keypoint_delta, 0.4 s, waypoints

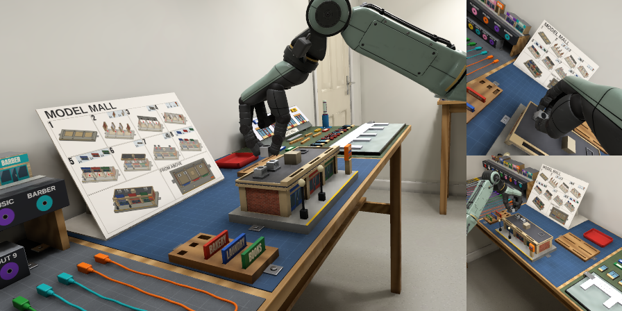R 51 131 670, -2 100 1, -84 -2 54, 14, tips 20 38 149, 31 71 150, 8 71 150, -13 50 69. Base. Camera 281, -2 21 98, 99 10 0

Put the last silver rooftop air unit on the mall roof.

R567499634490499508513500493t500508498i500496499m500497499r500500501 B500500500
